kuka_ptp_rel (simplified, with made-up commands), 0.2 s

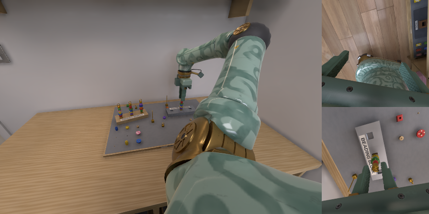R joints 44 128 -67 83 151 -82 132, 202 -716 965, 0 0 -100, -45 89 0, 25. L joints 9 -1 -16 98 37 -117 55, 384 147 582, 0 0 -100, 0 -100 0, 110. Torso joints 230. Base. Head -74 32. Camera 139 -86 1286, 24 -82 -53, -96 -28 0

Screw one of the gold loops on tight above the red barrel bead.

R: PTP_REL {A1 4.85, A2 -1.10, A3 -0.12, A4 0.02, A5 -2.87, A6 -3.56, A7 -13.85}
